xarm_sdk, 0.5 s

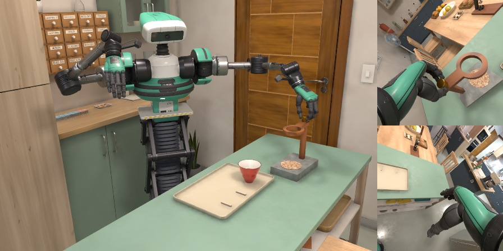R 464 -245 397, 0 0 -100, 100 0 0, 96, tips 15 -12 123, 21 106 124, 4 106 125, -13 107 122, -28 104 102. L 522 525 231, -1 1 -100, -93 -38 1, 22, tips 16 -28 124, 24 -66 125, 6 -65 125, -10 -40 62, -21 -39 56. Base. Camera 1775 -295 674, -92 22 -31, 24 97 -3
right.set_servo_cartesian([464.1, -245.1, 396.6, 179.9, 0.1, 90.0])
right.set_gripper_position(850)
right.move_thumb(15.0, -12.0, 123.1)
right.move_index(21.1, 105.6, 124.2)
right.move_middle(4.0, 106.3, 125.3)
right.move_ring(-12.5, 106.7, 121.6)
right.move_little(-28.1, 104.4, 102.2)
left.set_servo_cartesian([522.4, 524.8, 230.6, 179.7, 0.7, -67.8])
left.set_gripper_position(196)
left.move_thumb(16.5, -28.2, 124.0)
left.move_index(23.6, -65.7, 124.9)
left.move_middle(6.0, -65.1, 124.5)
left.move_ring(-9.6, -40.1, 62.0)
left.move_little(-20.6, -39.2, 56.2)
base.move(0.0, 0.0, 0.0)

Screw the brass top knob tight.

right.set_servo_cartesian([464.4, -245.0, 396.5, 179.9, 0.1, 90.0])
left.set_servo_cartesian([524.3, 524.9, 232.2, 180.0, 0.5, -122.3])
left.set_gripper_position(63)
left.move_thumb(15.9, -47.0, 118.1)
left.move_index(22.6, -55.8, 122.0)
left.move_middle(5.5, -56.3, 121.7)
left.move_ring(-9.5, -40.5, 57.8)
left.move_little(-20.9, -40.5, 52.5)
base.move(0.1, 0.0, 0.0)
